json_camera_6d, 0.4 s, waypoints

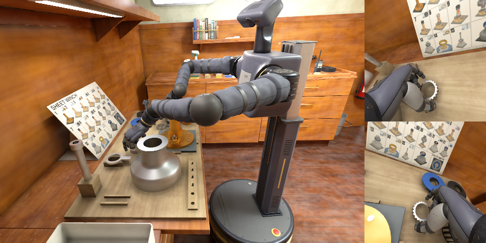R -122 14 1079, -3 97 25, -93 -12 34, 47, tips 15 5 124, 15 89 126, 7 44 74, -10 41 66, -21 39 59. L -219 115 878, -5 81 59, 90 -22 37, 47, tips 15 -4 124, 15 -90 126, 7 -43 74, -10 -40 66, -22 -39 60. Base. Camera 510, -4 -90 -43
{"right": {"position": [-0.122, 0.014, 1.079], "rotation": [-0.360, 0.224, -0.906, -0.932, -0.118, 0.342], "gripper": 0.047, "thumb": [0.015, 0.005, 0.124], "index": [0.015, 0.089, 0.126], "middle": [0.007, 0.044, 0.074], "ring": [-0.010, 0.041, 0.066], "little": [-0.021, 0.039, 0.059]}, "left": {"position": [-0.219, 0.115, 0.878], "rotation": [-0.430, -0.549, 0.717, 0.902, -0.219, 0.373], "gripper": 0.047, "thumb": [0.015, -0.004, 0.124], "index": [0.015, -0.090, 0.126], "middle": [0.007, -0.043, 0.074], "ring": [-0.010, -0.040, 0.066], "little": [-0.022, -0.039, 0.060]}, "base": [0.000, 0.000, 0.000]}

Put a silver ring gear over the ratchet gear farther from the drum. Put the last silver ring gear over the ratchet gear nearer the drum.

{"right": {"position": [-0.122, 0.022, 1.084], "rotation": [-0.361, 0.224, -0.905, -0.932, -0.118, 0.342], "gripper": 0.037, "thumb": [0.015, 0.011, 0.124], "index": [0.015, 0.083, 0.126], "middle": [0.007, 0.044, 0.074], "ring": [-0.010, 0.041, 0.066], "little": [-0.021, 0.039, 0.059]}, "left": {"position": [-0.219, 0.124, 0.882], "rotation": [-0.436, -0.546, 0.715, 0.899, -0.226, 0.375], "gripper": 0.039, "thumb": [0.015, -0.011, 0.124], "index": [0.015, -0.084, 0.126], "middle": [0.007, -0.043, 0.074], "ring": [-0.010, -0.040, 0.065], "little": [-0.021, -0.039, 0.060]}, "base": [0.000, 0.000, 0.000]}
